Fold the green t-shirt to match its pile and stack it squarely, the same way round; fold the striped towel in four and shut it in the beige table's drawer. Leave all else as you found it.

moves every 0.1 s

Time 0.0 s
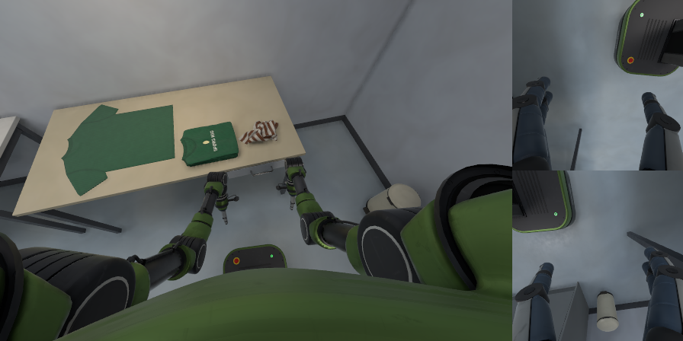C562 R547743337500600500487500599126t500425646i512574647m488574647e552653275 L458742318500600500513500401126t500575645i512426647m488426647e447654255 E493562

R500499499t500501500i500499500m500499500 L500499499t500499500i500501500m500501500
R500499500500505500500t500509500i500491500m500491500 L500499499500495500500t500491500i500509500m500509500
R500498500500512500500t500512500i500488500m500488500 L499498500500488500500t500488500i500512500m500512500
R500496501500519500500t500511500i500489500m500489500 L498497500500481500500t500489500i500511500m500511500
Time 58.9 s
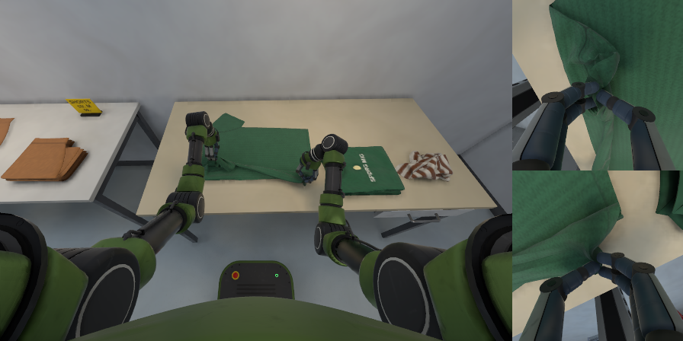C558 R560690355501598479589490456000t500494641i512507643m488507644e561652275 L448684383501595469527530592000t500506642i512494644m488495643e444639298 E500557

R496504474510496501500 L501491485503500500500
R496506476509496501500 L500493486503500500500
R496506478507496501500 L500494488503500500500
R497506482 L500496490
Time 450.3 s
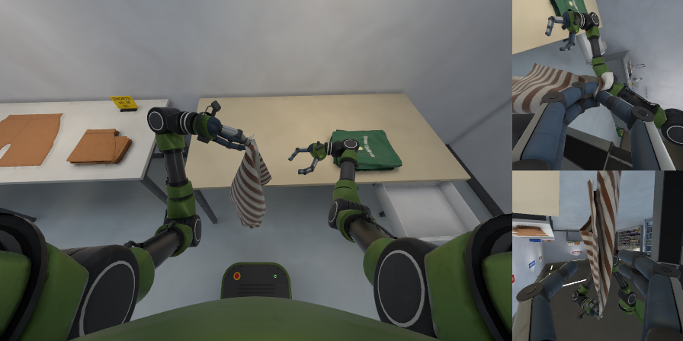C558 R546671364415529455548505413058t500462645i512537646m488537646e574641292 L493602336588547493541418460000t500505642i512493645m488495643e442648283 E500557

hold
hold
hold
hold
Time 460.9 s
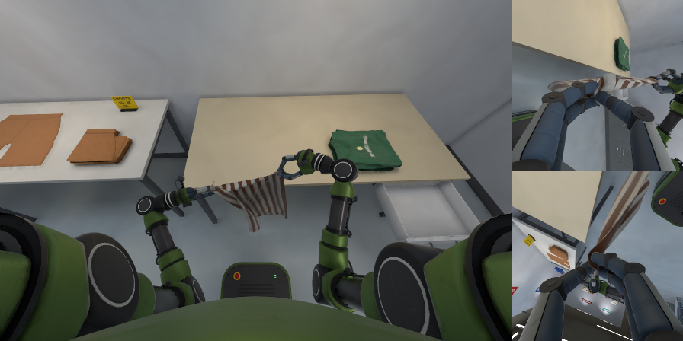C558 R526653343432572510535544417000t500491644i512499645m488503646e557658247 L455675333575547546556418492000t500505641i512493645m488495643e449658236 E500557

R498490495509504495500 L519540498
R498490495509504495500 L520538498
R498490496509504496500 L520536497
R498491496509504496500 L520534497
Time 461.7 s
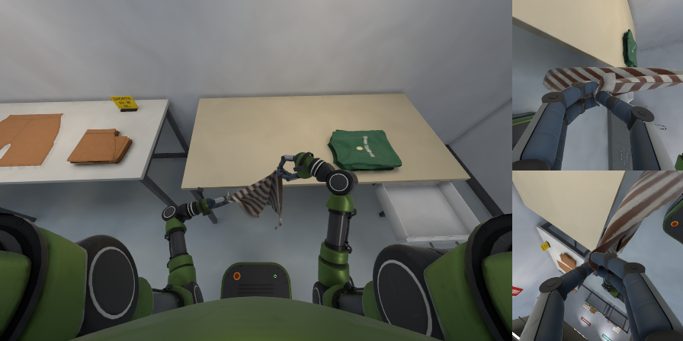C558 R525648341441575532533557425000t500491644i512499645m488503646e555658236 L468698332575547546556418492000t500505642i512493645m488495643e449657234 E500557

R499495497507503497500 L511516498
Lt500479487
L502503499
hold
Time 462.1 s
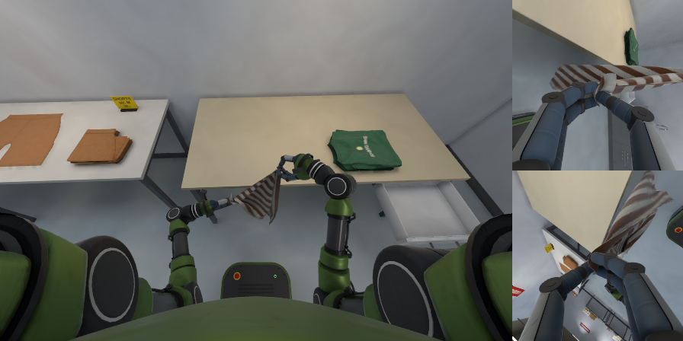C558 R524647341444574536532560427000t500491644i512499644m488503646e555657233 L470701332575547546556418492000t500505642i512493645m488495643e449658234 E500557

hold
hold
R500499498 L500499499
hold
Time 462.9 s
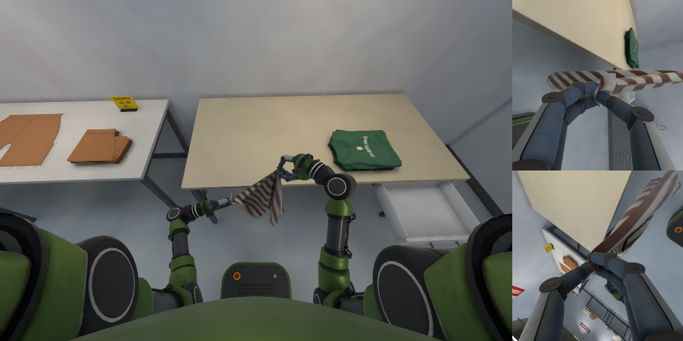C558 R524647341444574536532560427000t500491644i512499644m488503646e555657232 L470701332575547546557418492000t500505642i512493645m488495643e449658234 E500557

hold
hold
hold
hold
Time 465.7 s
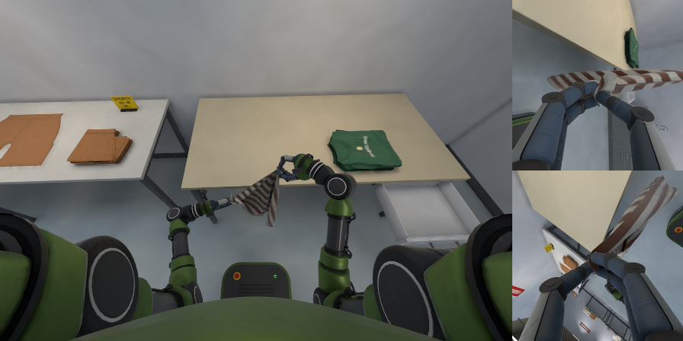C558 R524647341444574536532560427000t500491644i512499644m488503646e555657233 L470701332575547546557418492000t500505642i512493645m488495643e449658234 E500557

hold
hold
hold
hold
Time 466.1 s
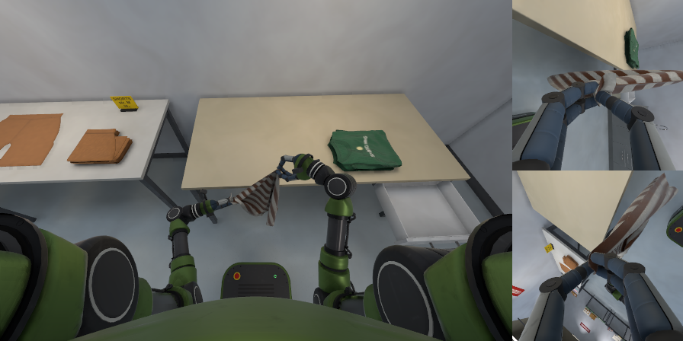C558 R524647341444574536532560427000t500491644i512499644m488503646e555657232 L470701332575547546557418492000t500505642i512493645m488495643e449658234 E500557

hold
hold
hold
hold
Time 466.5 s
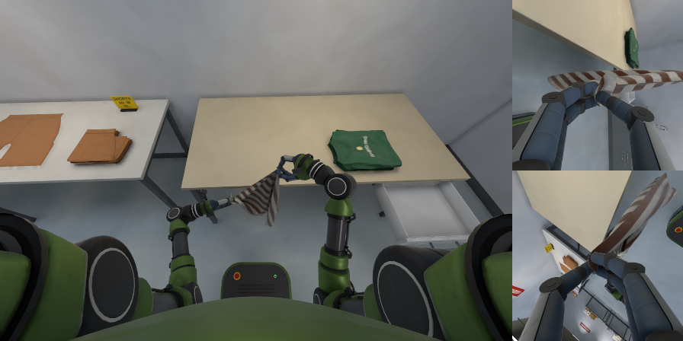C558 R524647341444574536532560427000t500491644i512499644m488503646e555657232 L470701332575547546556418492000t500505642i512493645m488495643e449658234 E500557

hold
hold
hold
hold
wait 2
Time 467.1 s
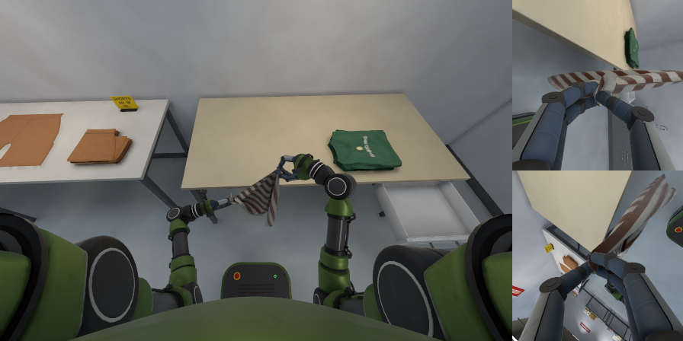C558 R524647341444574536532560427000t500491644i512499644m488503646e555657232 L470701332575547546557418492000t500505642i512493645m488495643e449658234 E500557

hold
hold
L498501499
L496503498
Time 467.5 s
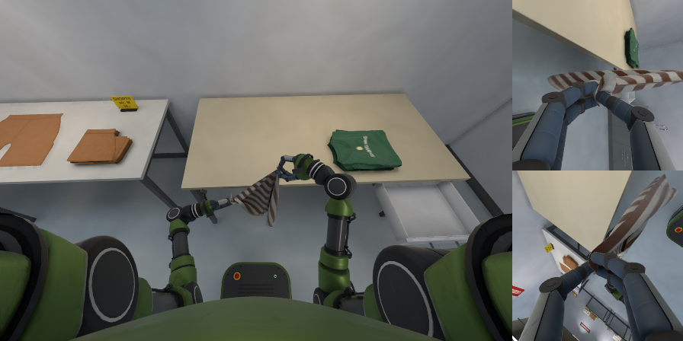C558 R524647341444574536532560427000t500491644i512499644m488503646e555657233 L470701332575547546556418492000t500505642i512493645m488495643e449658234 E500557

L494505498
L493506498
L493506498
L494506498
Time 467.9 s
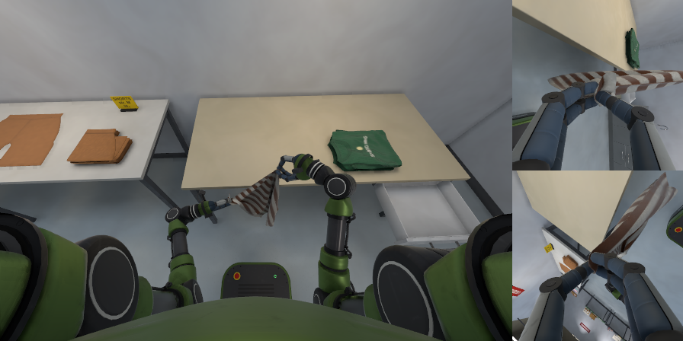C558 R524647341444574536532560427000t500491644i512499644m488503646e555657232 L468703332575547546556418492000t500505642i512493645m488495643e449658235 E500557

L496505498
hold
hold
hold
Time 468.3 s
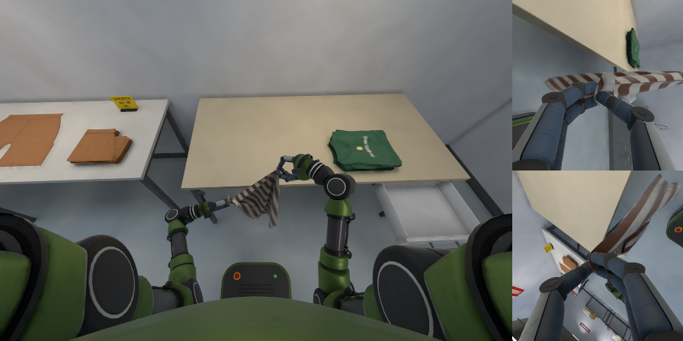C558 R524648341444574536533560427000t500491644i512499644m488503646e555657232 L467704332575547546556418492000t500505642i512493645m488495643e449658236 E500557

hold
hold
hold
hold
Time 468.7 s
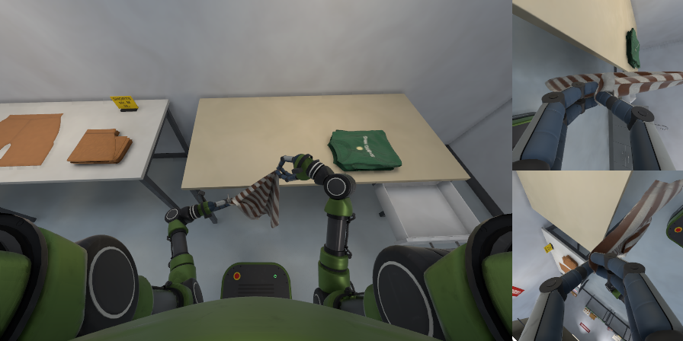C558 R524648341444574536533560427000t500491644i512499644m488503646e555657232 L467704332575547546556418492000t500505642i512493645m488495643e449658236 E500557

L499500498
hold
hold
L512506500
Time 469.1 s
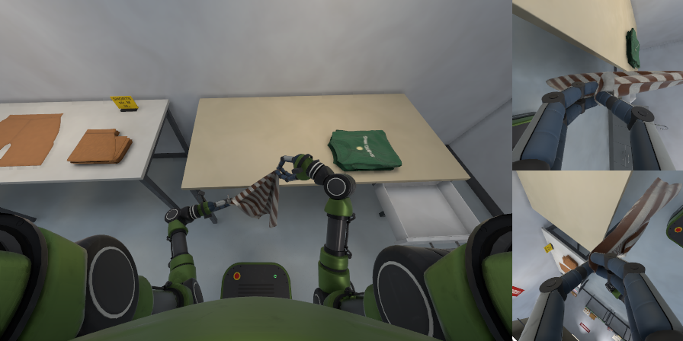C558 R524648341444574536533560427000t500491644i512499644m488503646e555657232 L467704332575547546556418492000t500505642i512493645m488495643e449658236 E500557

L524513501
L535518501
L538519501
L536517501
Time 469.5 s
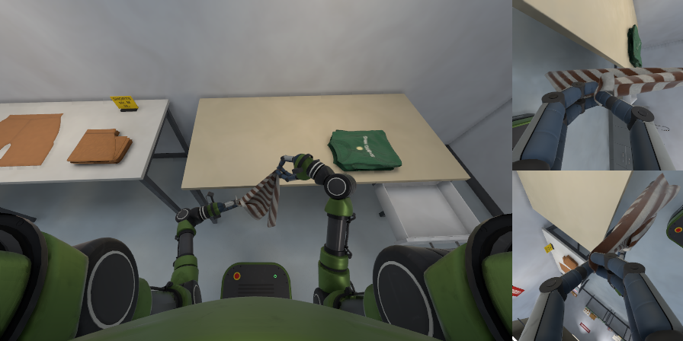C558 R524647341444574536532560427000t500491644i512499644m488503646e555657232 L478709333575547546556418492000t500505642i512493645m488495643e448658235 E500557

L532515501
L529514501
L528513501
L528513501
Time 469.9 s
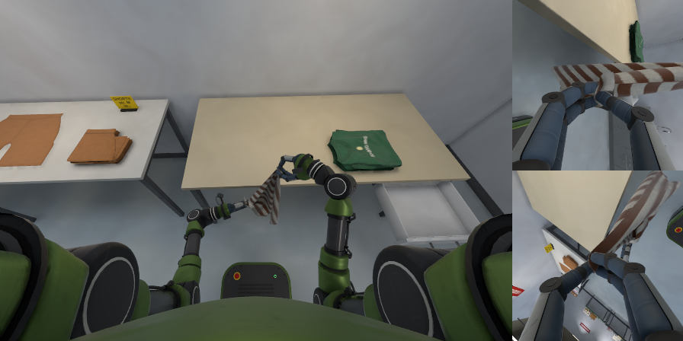C558 R524647341444574536532560427000t500491644i512499644m488503646e555657232 L487714334575547546556418492000t500505642i512493645m488495643e447658236 E500557

L526512501
L519509501t500486492i500512494m500511495
Lt500499500i500502499m500500501
Lt500509504i500494502m500492503
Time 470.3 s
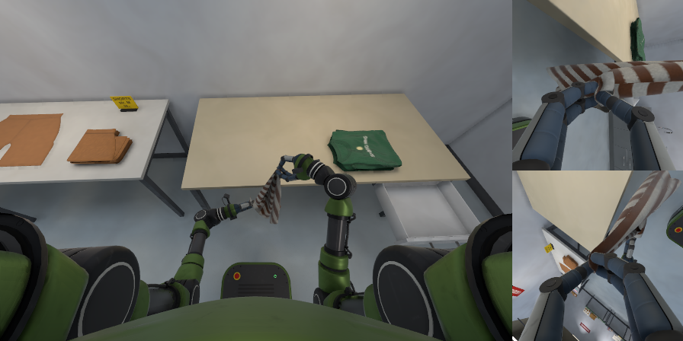C558 R524647341444574536532560427000t500491644i512499644m488503646e555657232 L493717334575547546556418492000t500506642i512492645m488494645e446658238 E500557

Lt500511504i500493502m500491503
Lt500511504i500493502m500491502
Lt500505501i500496501m500496501
L500499499t500501500i500499500m500499500
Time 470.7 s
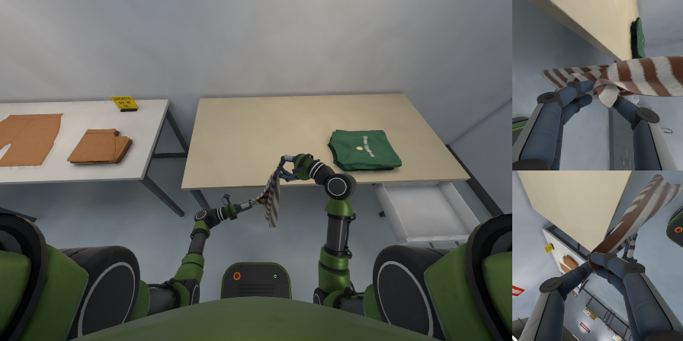C558 R524647341444574536532560427000t500491644i512499644m488503646e555657232 L493717334575547546557418492014t500516646i512486647m488485647e446658238 E500557

Lt500503500i500496500m500497500
Lt500505500i500495500m500495500
Li500495500
hold
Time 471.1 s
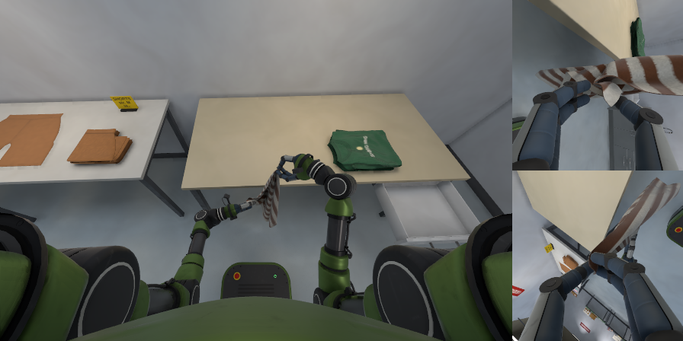C558 R524647341444574536532560427000t500491644i512499644m488503646e555657232 L493717334575547546557418492022t500521646i512481647m488481647e446658238 E500557

hold
hold
Lt500503500i500496500m500496500
Lt500506500i500494500m500494500
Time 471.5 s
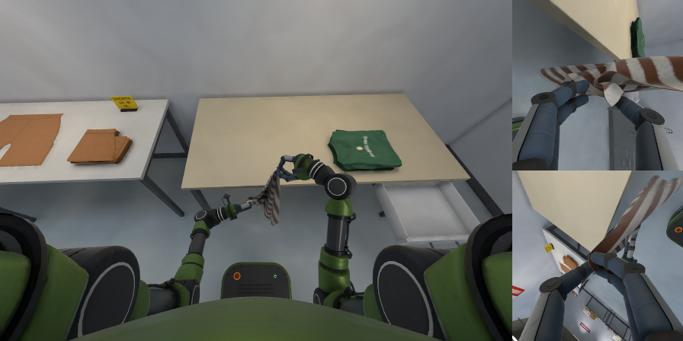C558 R524647341444574536532560427000t500491644i512499644m488503646e555657232 L493717334575547546557418492026t500522646i512479647m488479647e446658238 E500557

hold
hold
hold
hold
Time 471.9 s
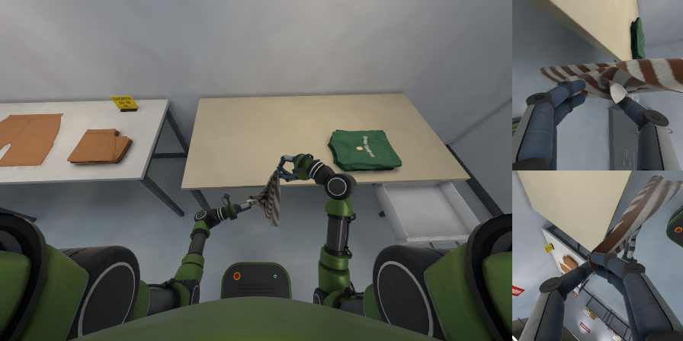C558 R524647341444574536532560427000t500491644i512499644m488503646e555657232 L493717334575547546557418492035t500527646i512475647m488475647e446658238 E500557

L499499498t500502500i500497500m500497500
L492497495
L485495492t500503500i500497500m500497500
L479493489t500503500i500497500m500497500
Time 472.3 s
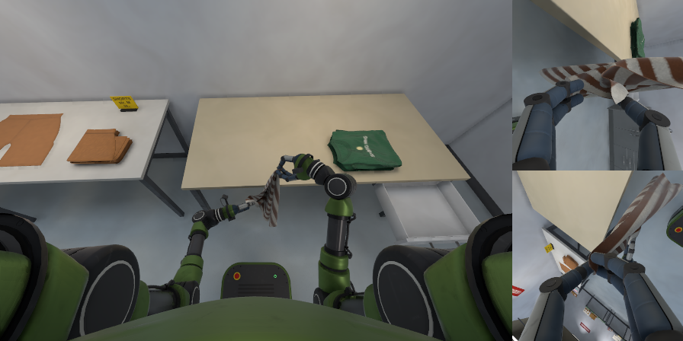C558 R524647341444574536532560427000t500491644i512499644m488503646e555657232 L490716333575547546557418492040t500529646i512472647m488472647e446658236 E500557

L477493488t500503500i500497500m500497500
L476493488t500503500i500497500m500497500
R500499499 L476493488t500503500i500497500m500497500
L476493488t500504500i500497500m500497500
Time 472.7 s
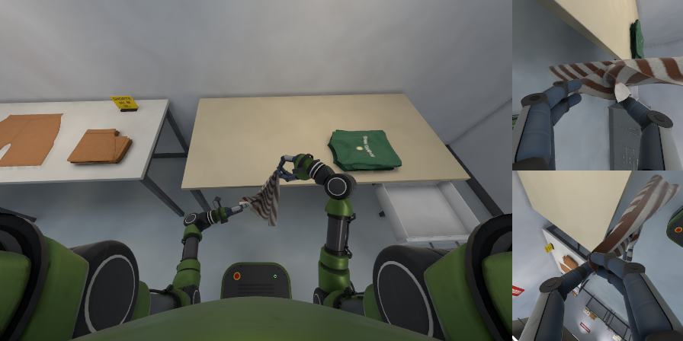C558 R524647341444574536532560427000t500491644i512499644m488503646e555657233 L483714329575547546556418492047t500533646i512469647m488469647e448657233 E500557

L476492488i500497500m500497500
L476492487t500504500i500496500m500496500
L476492487
L477493487t500504500i500496500m500496500
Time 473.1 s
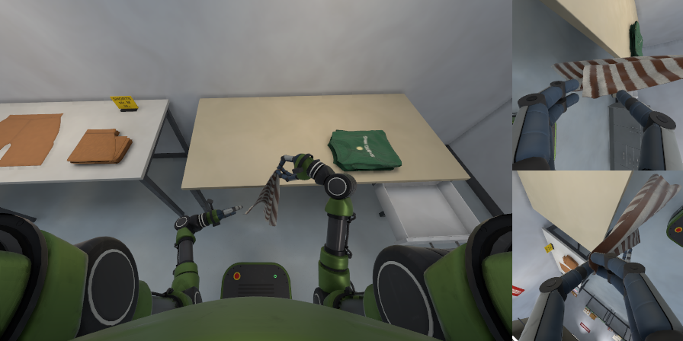C558 R524647341444574536532560427000t500491644i512499644m488503646e555657233 L475712325575547546556418492054t500537646i512465647m488465647e450657231 E500557

L478493488
L484495492
hold
hold
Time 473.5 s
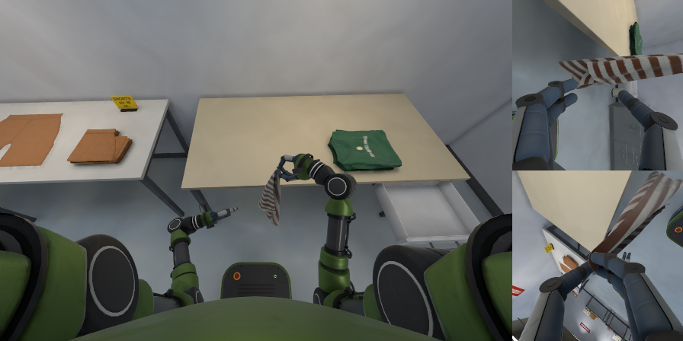C558 R524647341444574536532560427000t500491644i512499644m488503646e555657233 L470710323575547546557418492059t500539646i512463647m488463647e452657230 E500557

L500499499
hold
hold
hold
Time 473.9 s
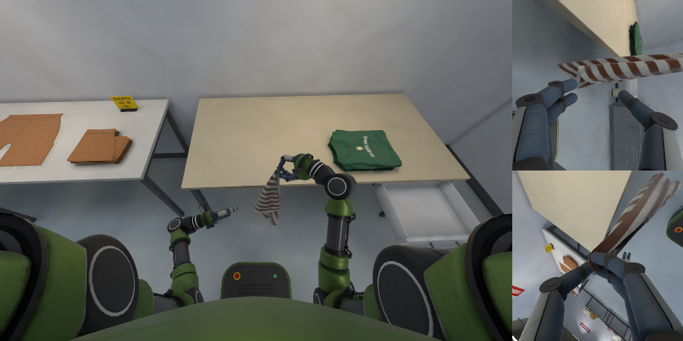C558 R524647341444574536532560427000t500491644i512499644m488503646e555657233 L470710323575547546557418492059t500539646i512463647m488463647e451657230 E500557

hold
hold
hold
hold
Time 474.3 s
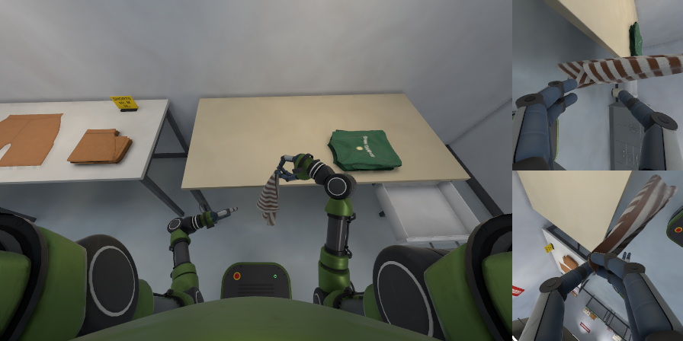C558 R524647341444574536532560427000t500491644i512499644m488503646e555657233 L470710322575547546557418492059t500539646i512463647m488463647e452657230 E500557

hold
hold
hold
hold
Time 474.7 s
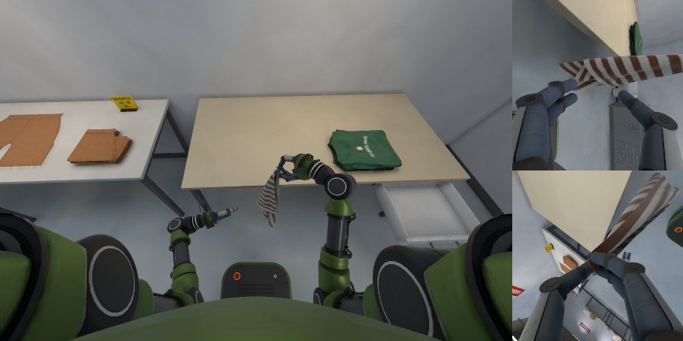C558 R524647341444574536532560427000t500491644i512499644m488503646e555657233 L470710322575547546557418492059t500539646i512463647m488463647e452657230 E500557

hold
hold
hold
hold
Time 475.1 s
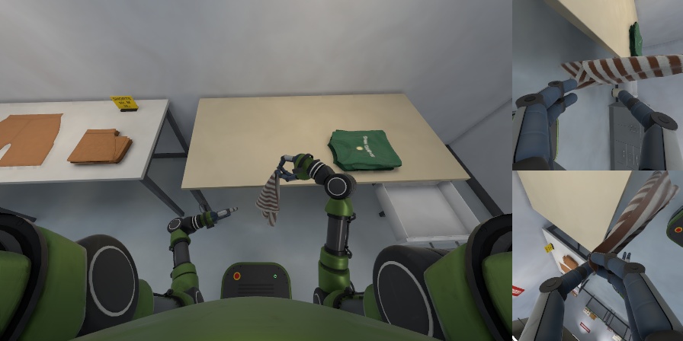C558 R524647341444574536532560427000t500491644i512499644m488503646e555657233 L470710322575547546557418492059t500539646i512463647m488463647e452657230 E500557

hold
hold
hold
hold
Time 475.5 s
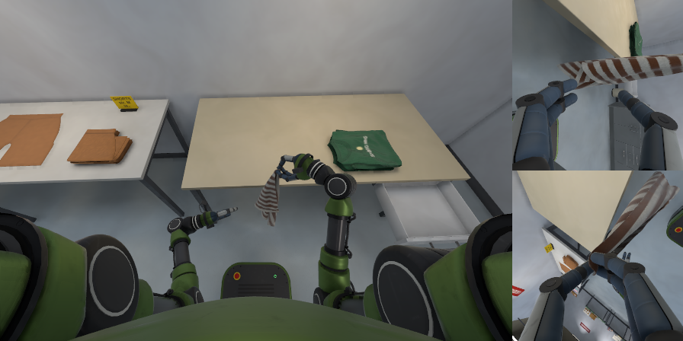C558 R524647341444574536532560427000t500491644i512499644m488503646e555657233 L470710323575547546557418492059t500539646i512463647m488463647e452657230 E500557

hold
hold
hold
hold
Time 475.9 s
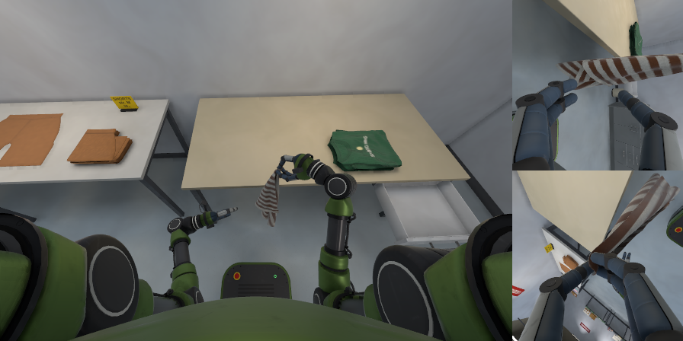C558 R524647341444574536532560427000t500491644i512499644m488503646e555657233 L470710323575547546557418492059t500539646i512463647m488463647e452657230 E500557

hold
hold
hold
hold
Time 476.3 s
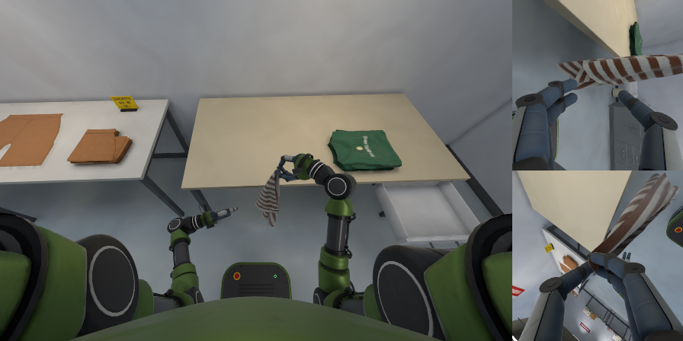C558 R524647341444574536532560427000t500491644i512499644m488503646e555657233 L470710323575547546557418492059t500539646i512463647m488463647e452657230 E500557

hold
hold
hold
hold
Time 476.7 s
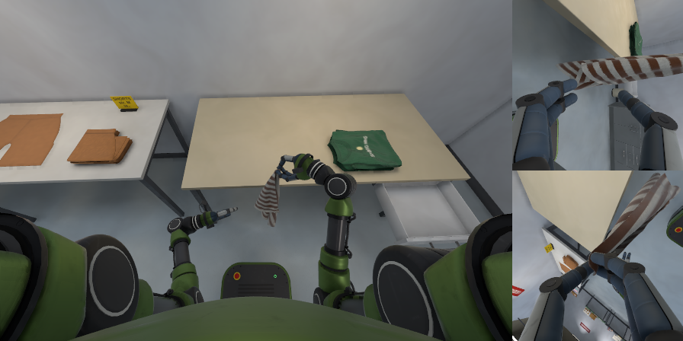C558 R524647341444574536532560427000t500491644i512499644m488503646e555657233 L470710323575547546557418492059t500539646i512463647m488463647e452657230 E500557

hold
hold
hold
hold
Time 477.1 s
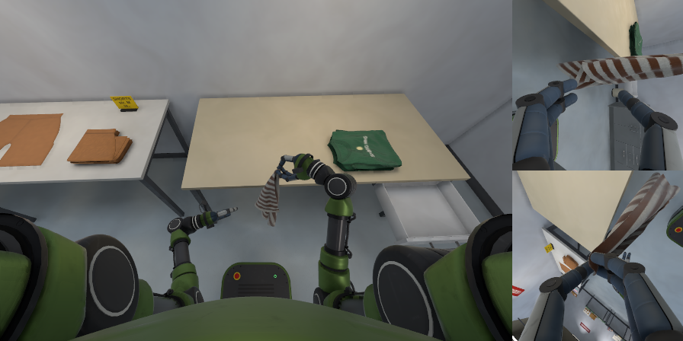C558 R524647341444574536532560427000t500491644i512499644m488503646e555657233 L470710323575547546557418492059t500539646i512463647m488463647e452657230 E500557

hold
hold
hold
hold
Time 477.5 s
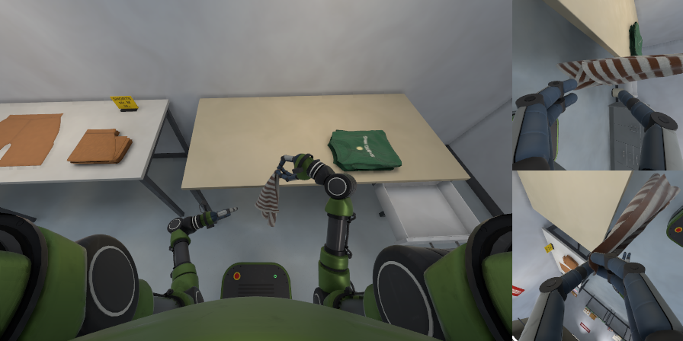C558 R524647341444574536532560427000t500491644i512499644m488503646e555657233 L470710323575547546557418492059t500539646i512463647m488463647e452657230 E500557

hold
hold
hold
hold
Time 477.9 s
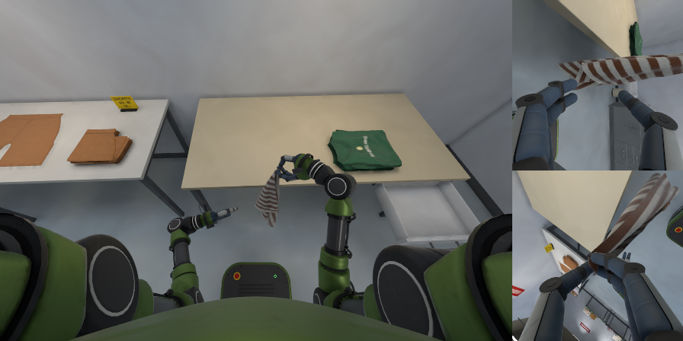C558 R524647341444574536532560427000t500491644i512499644m488503646e555657233 L470710323575547546557418492059t500539646i512463647m488463647e452657230 E500557

hold
hold
hold
hold
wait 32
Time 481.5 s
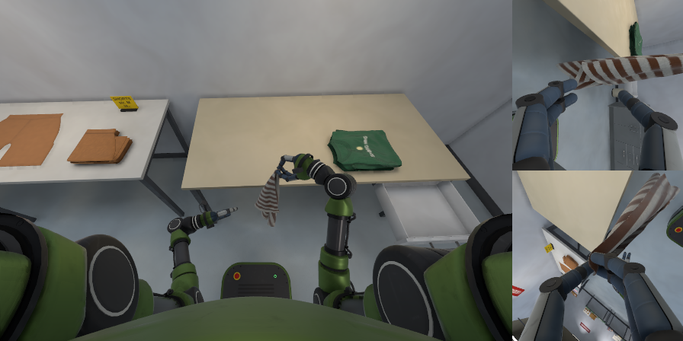C558 R524647341444574536532560427000t500491644i512499644m488503646e555657233 L470710323575547546557418492059t500539646i512463647m488463647e452657230 E500557

R499499499504498493500
R499499498507496485500
R498499498510495479500
R498500498511494478500
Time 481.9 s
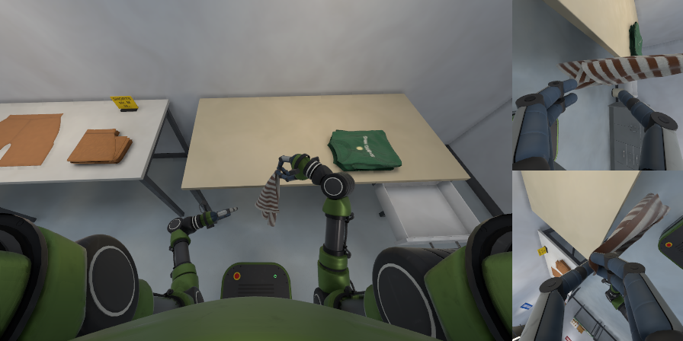C558 R524647341455580540545559433000t500491644i512499644m488503646e556657233 L470710322575547546557418492059t500539646i512463647m488463647e451657230 E500557

R498500498512494478500
R498500497512493478500
R498500497512493478500
R498500497511492478500
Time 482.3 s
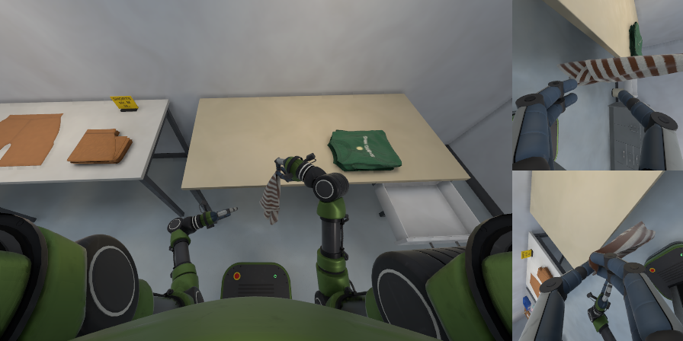C558 R524648341472583548564554445000t500491644i512499644m488503646e557657232 L470710323575547546557418492059t500539646i512463647m488463647e452657230 E500557

R498500498511492478500
R498501498511492478500
R498501498511491478500
R498501497511491478500
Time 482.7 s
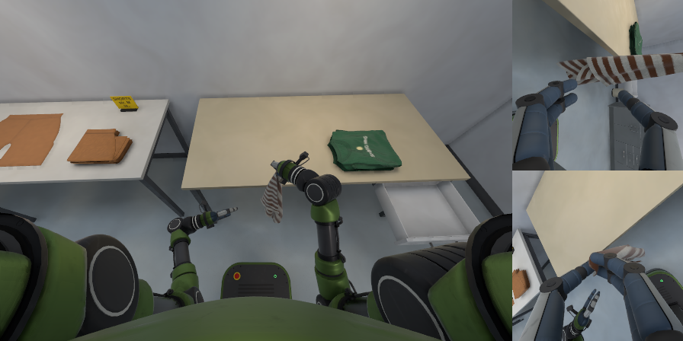C558 R524648341488581557581541458000t500491644i512499644m488503646e558657231 L470710322575547546557418492059t500539646i512463647m488463647e452657230 E500557

R498500497510491479500
R498500497510491479500
R499501498510490479500i500482489
R499501498510490479500
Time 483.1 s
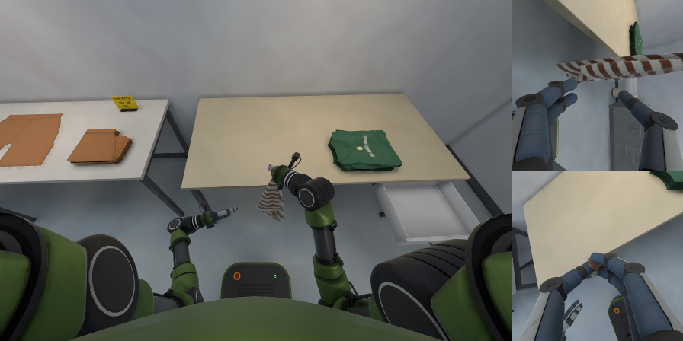C558 R523648341501575566593524472000t500491644i512499644m488503646e560657230 L470710323575547546557418492059t500539646i512463647m488463647e452657230 E500557

R499501498510489479500
R498501498510489479500
R499501498510489479500
R499502498510489480500
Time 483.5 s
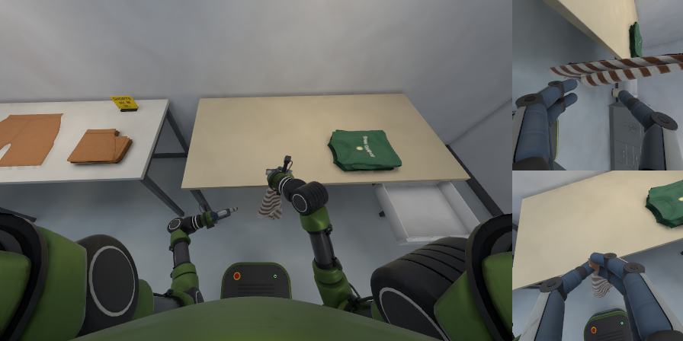C558 R523649341509566575599503485000t500491644i512498644m488503646e562657228 L470710323575547546557418492059t500539646i512463647m488463647e452657230 E500557

R499502498509488480500
R499502497509488480500
R499501498509488480500
R500501498509488480500
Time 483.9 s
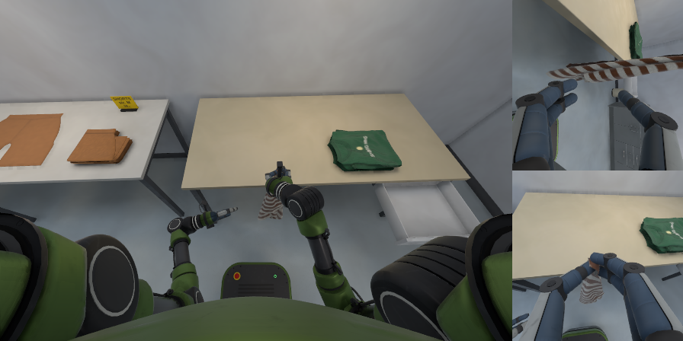C558 R523649341513555582598481498000t500491644i512498644m488503646e564656225 L470710323575547546557418492059t500539646i512463647m488463647e452657230 E500557

R500501498508487480500
R500502498508487480500
R500502498508487481500
R500501498508487481500
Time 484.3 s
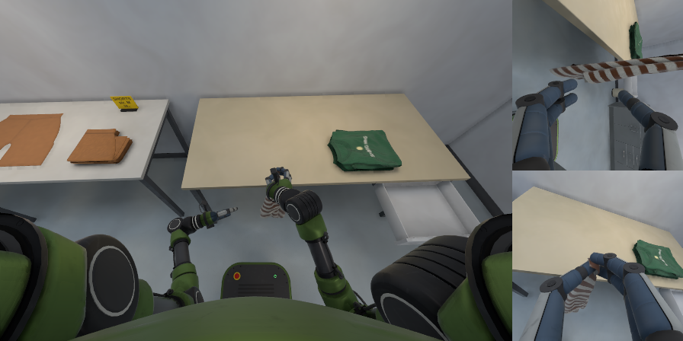C558 R523650340511544589591459509000t500491644i512498644m488503646e565655222 L470710323575547546557418492059t500539646i512463647m488463647e452657230 E500557

R500501498508487481500
R500501498507486481500
R500502498507486481500
R500502498507486481500
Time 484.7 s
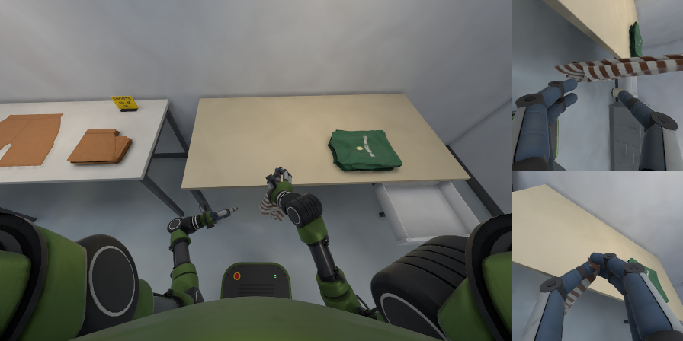C558 R523650340505535594577439518000t500491644i512498644m488503646e567655220 L470710323575547546557418492059t500539646i512463647m488463647e452657230 E500557

R500502498507486481500
R501501499506485481500
R501501499506485482500
R501501499505485482500
